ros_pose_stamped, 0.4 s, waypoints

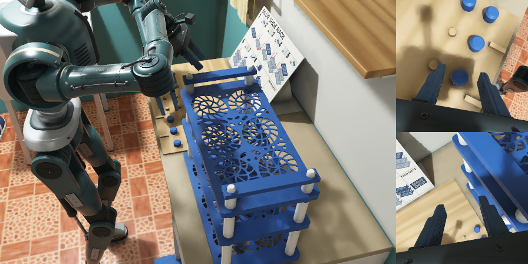R 480 -30 369, 63 -13 -76, -21 -98 0, 48. L 372 106 60, 23 -52 -82, -91 -41 0, 48. Base. Camera 390 -1112 1086, 5 73 -69, 100 -8 -1
right_pose: {position: {x: 0.4796, y: -0.0297, z: 0.3687}, orientation: {x: 0.934, y: -0.100, z: 0.342, w: 0.035}}
right_gripper: {position: 0.0479}
left_pose: {position: {x: 0.3724, y: 0.1059, z: 0.0600}, orientation: {x: 0.801, y: -0.521, z: 0.249, w: 0.161}}
left_gripper: {position: 0.0479}
base: {forward: 0.0000, left: 0.0000, turn_left: 0.000}

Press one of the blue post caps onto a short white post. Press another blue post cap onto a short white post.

right_pose: {position: {x: 0.4545, y: -0.0238, z: 0.2658}, orientation: {x: 0.928, y: -0.130, z: 0.345, w: 0.047}}
left_pose: {position: {x: 0.3725, y: 0.1061, z: 0.0472}, orientation: {x: 0.800, y: -0.522, z: 0.249, w: 0.161}}
base: {forward: -0.0002, left: 0.0001, turn_left: 0.000}
